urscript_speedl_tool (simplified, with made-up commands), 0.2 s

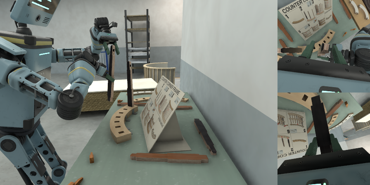R -178 213 1064, 54 63 56, -66 -10 74, 39. L -149 56 1060, 35 81 -48, -74 -8 -67, 56. Base. Camera 471, -1 27 96, 100 2 0

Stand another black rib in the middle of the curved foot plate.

right: speedl(in_tool([0.000, 0.000, 0.000, 0.00, 0.00, 0.00]), a=5)
right: rq_move(186)
left: speedl(in_tool([0.000, 0.000, 0.000, -0.03, 0.00, -0.02]), a=5)
left: rq_move(218)
set_base([0.000, 0.000, 0.00])
